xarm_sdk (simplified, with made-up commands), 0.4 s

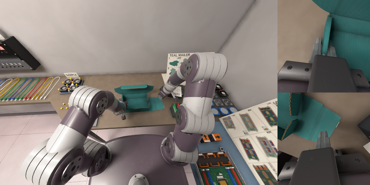R 420 -222 929, 14 14 -98, 58 -81 -3, 0. L 434 94 875, 66 3 -75, 0 -100 -4, 14. Base. Head -5 52. Camera 13 -7 1542, 62 -5 -79, -9 -100 0
right.set_servo_cartesian([419.8, -221.8, 928.8, -178.0, -11.1, 35.1])
right.set_gripper_position(0)
left.set_servo_cartesian([434.1, 94.2, 875.4, -177.3, -41.1, -1.8])
left.set_gripper_position(130)
base.move(0.0, 0.0, 0.0)
head.move(-4.9, 52.0)

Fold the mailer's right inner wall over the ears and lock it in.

right.set_servo_cartesian([423.3, -262.3, 911.9, -179.6, -9.5, 8.7])
left.set_servo_cartesian([433.9, 96.7, 860.9, -175.8, -42.1, -2.3])
left.set_gripper_position(90)
base.move(0.0, -0.1, 0.0)
